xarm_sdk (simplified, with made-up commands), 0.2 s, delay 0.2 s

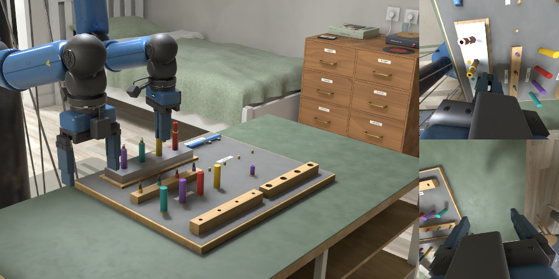R 611 -186 1015, 0 0 -100, 0 -100 0, 94. L 425 171 945, 0 0 -100, 96 -27 0, 11. Base. Camera 1453 -784 1474, -63 69 -36, 73 68 3
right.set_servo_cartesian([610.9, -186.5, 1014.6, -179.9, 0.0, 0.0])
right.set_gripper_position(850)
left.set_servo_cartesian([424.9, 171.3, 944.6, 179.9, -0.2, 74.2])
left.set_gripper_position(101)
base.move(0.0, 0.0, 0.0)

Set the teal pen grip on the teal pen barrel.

left.set_servo_cartesian([397.2, 139.8, 973.8, 180.0, 0.1, 121.7])
left.set_gripper_position(73)
